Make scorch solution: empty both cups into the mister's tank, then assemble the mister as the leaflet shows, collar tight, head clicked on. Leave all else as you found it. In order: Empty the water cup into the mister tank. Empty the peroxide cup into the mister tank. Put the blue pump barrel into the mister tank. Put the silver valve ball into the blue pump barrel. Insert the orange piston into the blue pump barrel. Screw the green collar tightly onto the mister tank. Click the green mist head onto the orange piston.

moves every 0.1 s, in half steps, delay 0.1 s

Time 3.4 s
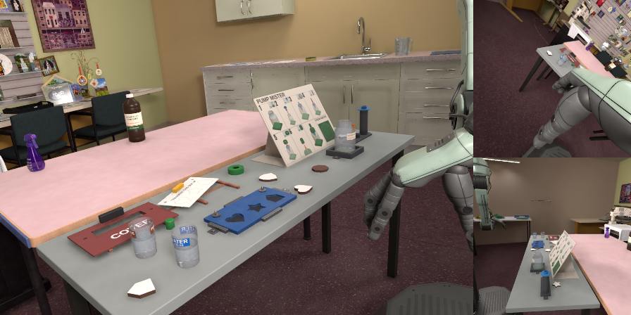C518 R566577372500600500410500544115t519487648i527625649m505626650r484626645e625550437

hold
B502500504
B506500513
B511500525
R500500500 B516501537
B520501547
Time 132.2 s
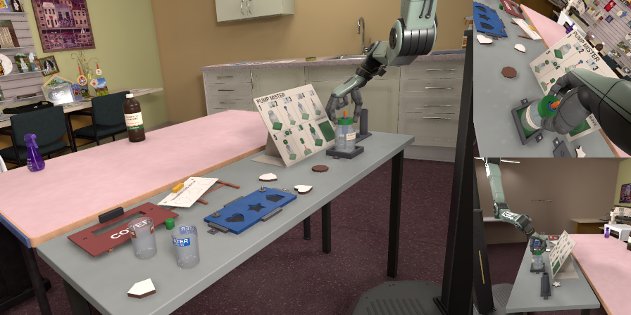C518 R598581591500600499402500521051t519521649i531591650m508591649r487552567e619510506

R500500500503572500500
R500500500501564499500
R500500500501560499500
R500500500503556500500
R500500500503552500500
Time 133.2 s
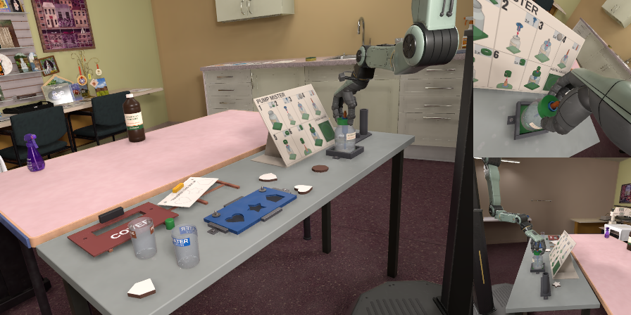C518 R598581591500600499478501598051t519521649i531591650m508591649r487552567e617514478

R500500500501544501500
R500500500501544501500
R500500500500548500500
R500500500500550500500
R500500500500550500500
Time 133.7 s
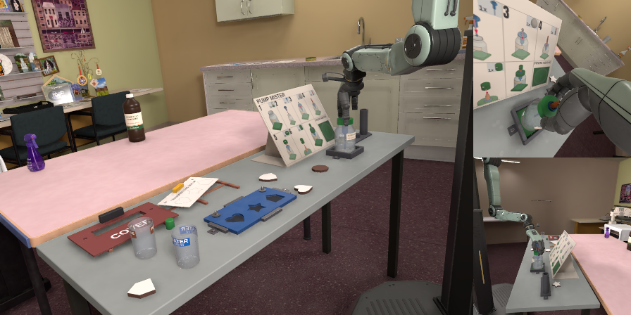C518 R598581591500600500522500598051t520521649i531591650m508591649r487552567e617514478

R500500500500550500500
R500500500500558500500
R499500501500566500500
R499500501499568499500
R499500501499576499500
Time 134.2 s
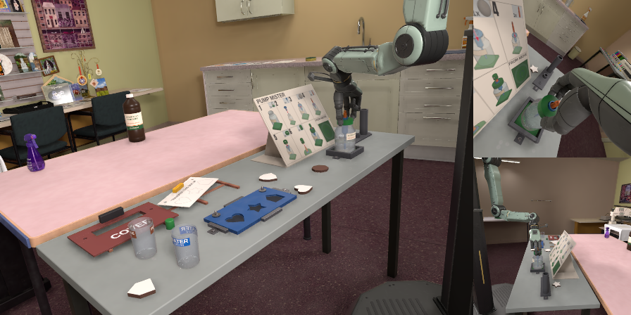C518 R598581591499600500564500577051t520521649i531591650m508591649r487552567e613513487

R499500501500584500500
R500500500500588500500
R500500500497590500500
R500500500497590500500
R500500500497590500500
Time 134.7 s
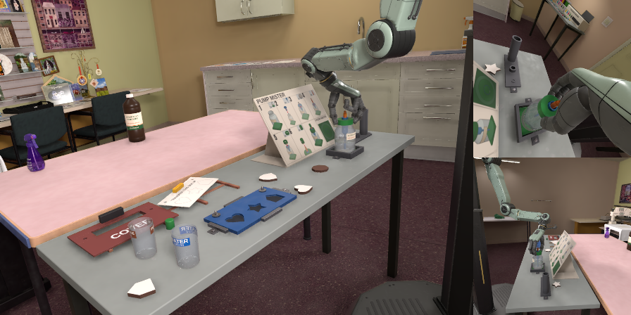C518 R598582591500600501599500511051t520521649i531591650m508591649r487552567e603508509

R501500501497590500500
R500500500499588501500
R500500500499586501500t503531493i498484497m500485496
R501500501499578501500t501511499i499495499m500495499
R500500500499562501500t500499500i500501500m499500500
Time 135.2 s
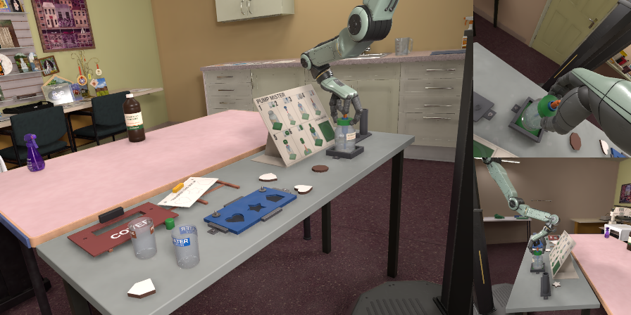C518 R597582591501600501569500427051t520521649i531591650m508591649r487552567e598497533

R500500500497536503500m500501500
Rt501500500
Rt501500500i500501500m500501500
R499500499500496500500t501498500i500503500m500502500
R500500500500474500500t501493500i500507500m500507500r500499503
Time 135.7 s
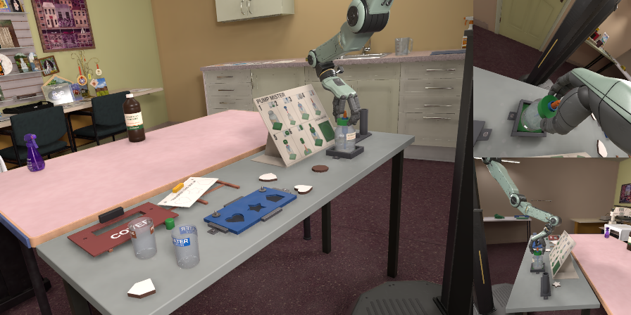C518 R598582591500600500544500410056t519518649i531593650m508593650r487552567e600492540

R500500500500448500500t500495500i500505500m500505500r500499506
R500500497500430500500t499498500i500502500m500502500r500499506
R500500497500418500500t499501500i500499500r500499507
R499500499500414500500t500502500r500499506
R499500499503412500500i500499500r500498505
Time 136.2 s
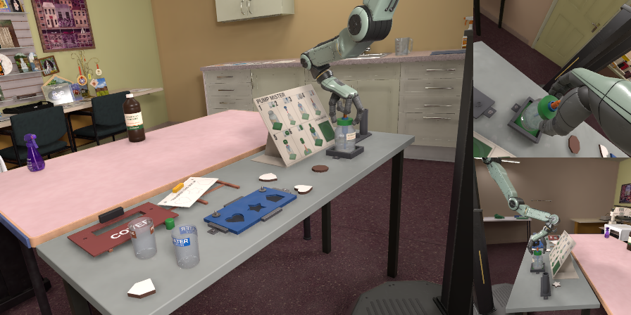C518 R598582591500600499577500437066t520513649i531599650m508598650r487550573e598499528

R500502500503412500500t500501500
R501502499501410499500
R500500500501410499500
R500500500501412501500
R500500500501414501500
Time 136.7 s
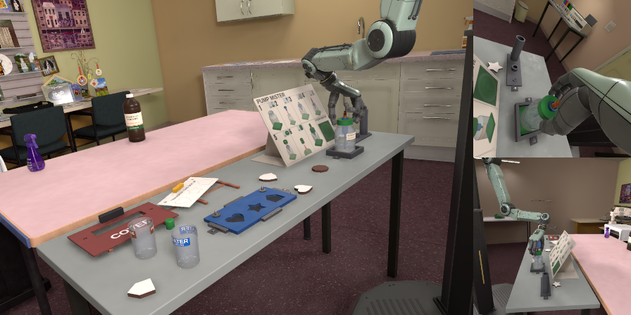C518 R598582591500600499597500524064t520515649i531598650m508598650r487548579e605510504

R501500499503418500500
R500500500503428500500
R499500499501434501500
R500500500501438501500
R500500500503444503500
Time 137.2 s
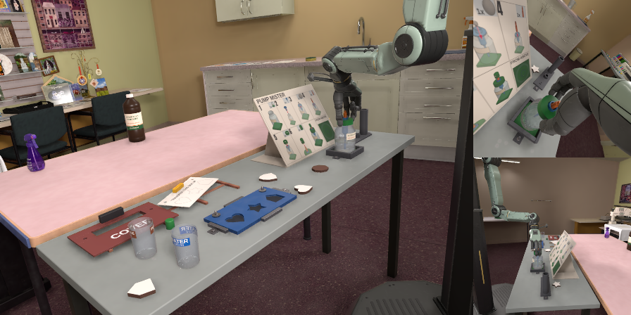C518 R598582591501600499556500583064t520515649i531598650m508598650r487548579e614514485

R500500500501450501500
R500500500501452501500
R500500500501454501500
R500500500501454501500
R500500500500454500500
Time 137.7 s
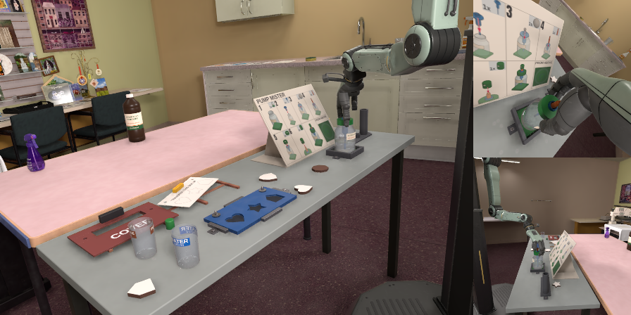C518 R598582591500600499515500599064t520515649i531598650m508598650r487548579e617514477

R500500500500456500500
R500500500499456501500
R501500501499454501500
R501498501501452501500
R500500500501452501500
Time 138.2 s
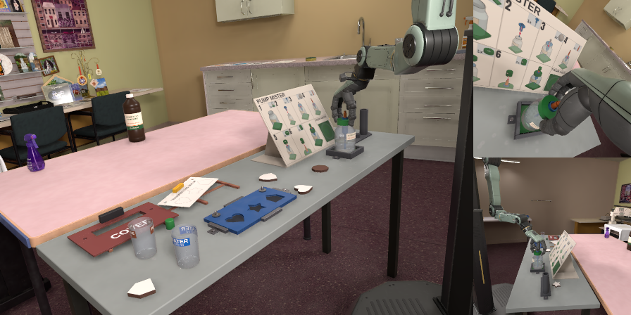C518 R597582591500600499472501596064t520515649i531598650m508598650r487548579e616514479

R500500500500450500500
R500500500500450500500
R501502499499444499500
R500500500499434499500
R501498501500430500500
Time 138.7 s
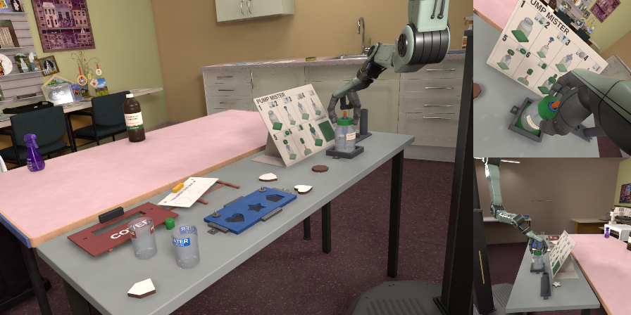C518 R597582591500600500427500568064t520515649i531598650m508598650r487548579e617513489

R501500501499424501500
R500500500497416500500
R500500500499412499500
R500500500499408499500
R500500500499406499500
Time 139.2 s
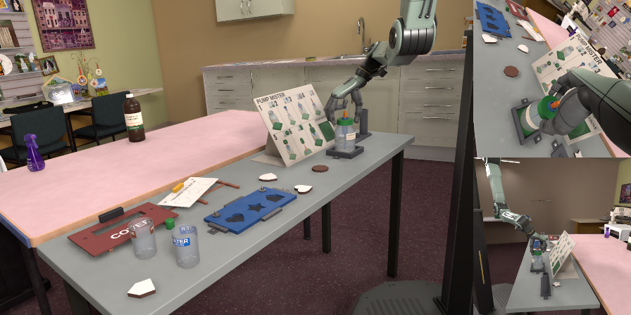C518 R597582591500600501400500499064t520515649i531598650m508598650r487548579e620508512

R500500500499406499500
R500500500497408497500t500502500i500498500m500498500
R500498500497420497500t500505500i500495500m500495500
R500498500499438499500i500495500
R500498500500466497500t500504500i500495500m501495500
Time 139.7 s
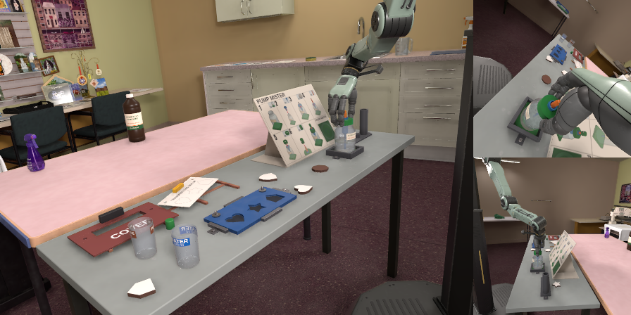C518 R598582591499600500435499424060t520517649i531595650m508595650r487548579e616496537

Rt500499500i500499500m501495500
R500500497m500495500
R501500499500500500500t500508499i500496499m500497499
Rt501525496i499489498m499491497r500501497
Rt503538491i498483497m499485495r500500496
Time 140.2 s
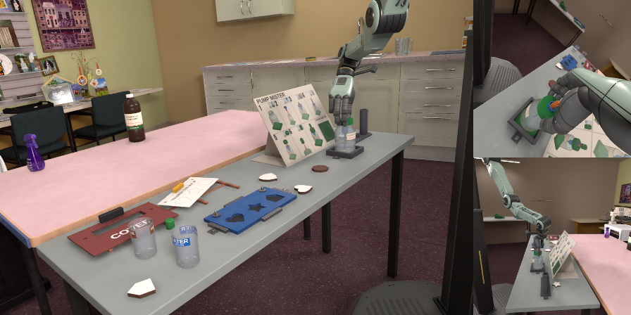C518 R597582591500600500447500415054t520517649i531592650m508590650r487548579e614494540

Rt503539489i498481496m499483494
Rt503540489i498479496m500480494r500500497
R499498499500506500500t503539489r500500497
R500500500500528500500r500500497
R500500500500554500500r500501497
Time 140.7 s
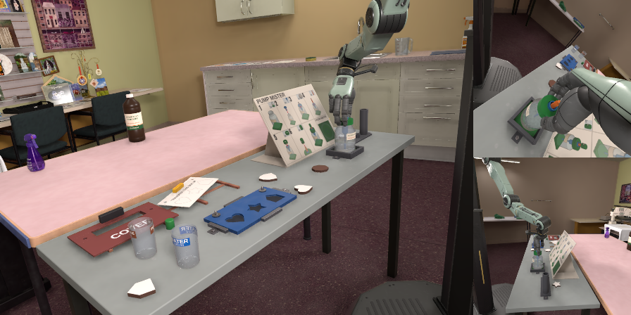C518 R597582591500600500446500416050t520521649i531591650m508590650r487549574e614494540

R501500499500576500500r500501497
R501500499500590500500
R500500500500594500500r500501497
R500500500501594501500
R501500499503592500500
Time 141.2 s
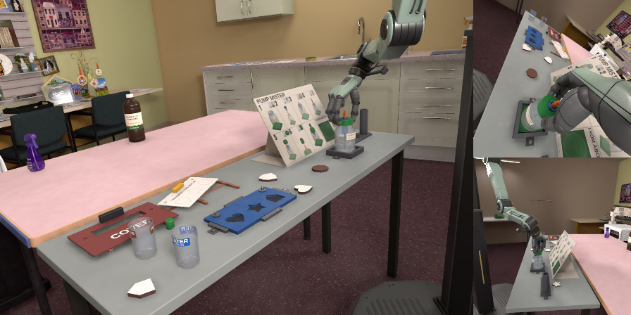C518 R598582591500600499407500464050t519521649i531590650m508590650r487549570e619504522

R500500497503590500500t505540489r500502499
R499500499503584500500
R500500500500578500500
R500500500500572500500
R500500500503566500500
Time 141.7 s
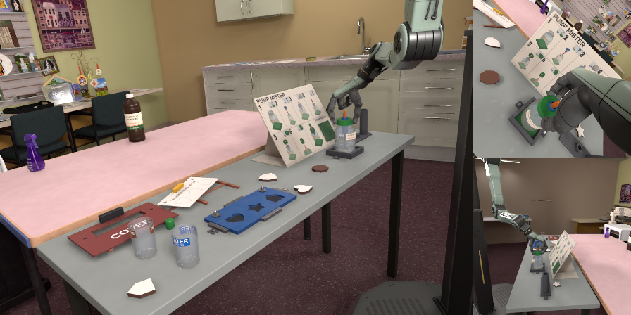C518 R598582591500600499414500551050t519521649i531590650m508590650r487552567e618512496

R499500499503558500500
R499500499501554499500
R500500500501552499500
R500500500501550499500
R499500499501546499500
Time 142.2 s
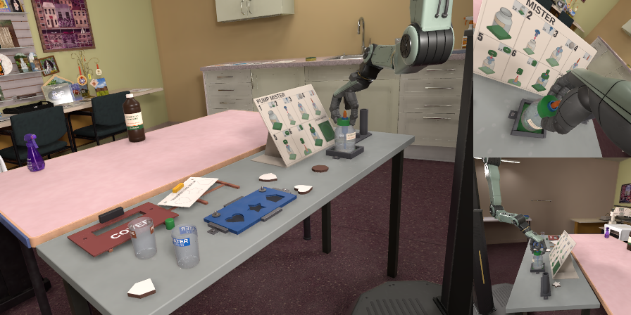C518 R598582591499600499451500587050t519521649i531590650m508590650r487552567e616514482

R499500499500546497500
R499500499500546497500
R500500500501544499500
R500500500500544500500t506540488
R500500500499546499500
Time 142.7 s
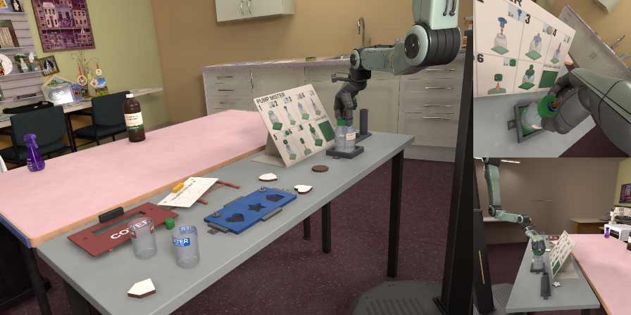C518 R598582591500600500493500600050t519521649i531590650m508590650r487552567e617514477

R500500500500548497500
R500500500501548499500
R500500500500552500500t512540489
R501500499499558501500
R501500499499564499500
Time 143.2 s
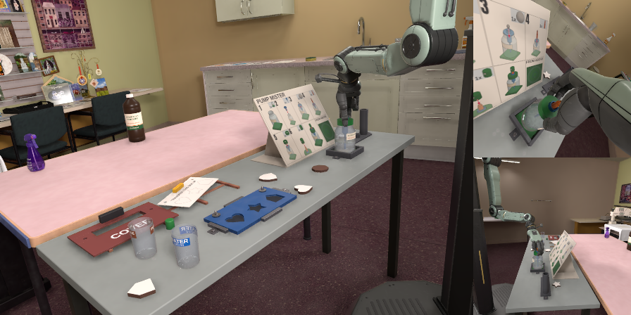C518 R597582591500600501535499594050t514521648i532589650m509591650r487552567e616514481

R501500499499564499500t518540488m498478493
R501500499497554500500t522540489
R503500497497542500500t526540489i495482496
R504500496497538500500t530540489m496476493
R501498499500490500500t532541488m496476492
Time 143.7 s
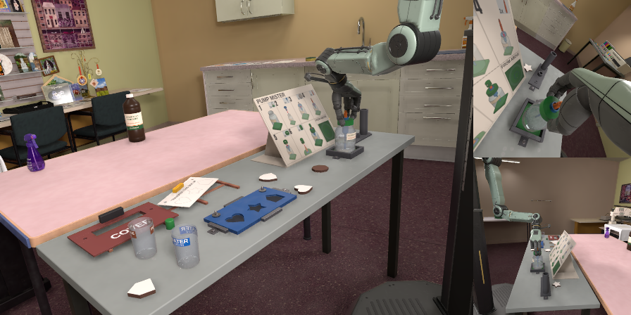C518 R597582592500600501576499565048t504522647i533587650m511592650r487552567e612513490

hold
hold
hold
hold
Rt516524496i497489498m498487497
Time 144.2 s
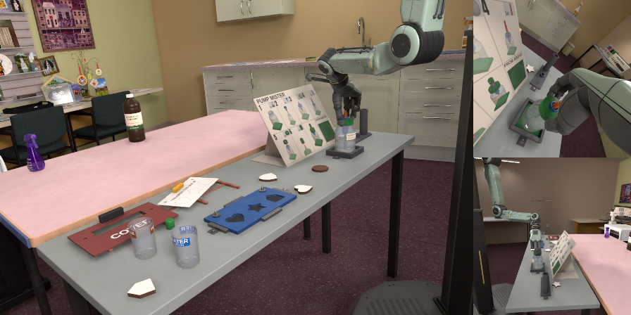C518 R597582592501600501571499571050t510521648i532588650m510592650r487552567e613513488

Rt502502500i500499500m500499500
Rt501500500i500501500m500501500
Rt502500500
R500500500t503500500i499501500m500501500
Rt502499500i500501500
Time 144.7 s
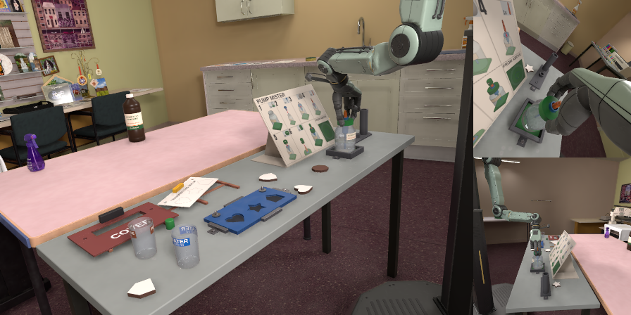C518 R597582592500600501572499569053t507519648i533590650m510594650r487552567e612513489

Rt503496500i500505500m500504500
Rt508492501i499508500m499507500r500498505
Rt510494501m498506500r500496508
Rt507499501i499502500m498502500r500497508
Rt504502500m499499499r500499506
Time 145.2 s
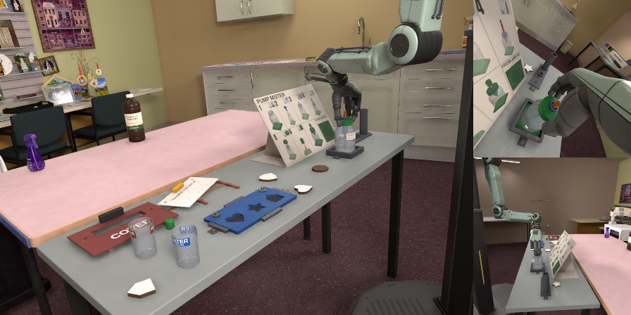C518 R597582592500600501573499568067t515512648i532597650m509600650r487550572e612513489

Rt501503500i499499500m500498500r500500504
Rt501502500m500497500r500500503
hold
hold
R500486500t501498500i500502500m500501500
